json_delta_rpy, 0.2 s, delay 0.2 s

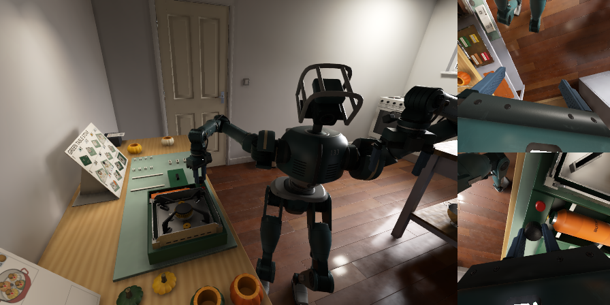R 155 -493 107, 2 3 -100, 87 -50 0, 33. L 309 171 327, 0 0 -100, 0 100 0, 110. Base. Camera 932 -230 618, -90 -15 -42, -18 98 2

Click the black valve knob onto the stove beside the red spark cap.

{"right": {"position": {"x": 0.1, "y": 0.0, "z": -3.8}, "rotation": {"roll": 0.0, "pitch": -0.2, "yaw": -0.2}, "grip": 0.00}}
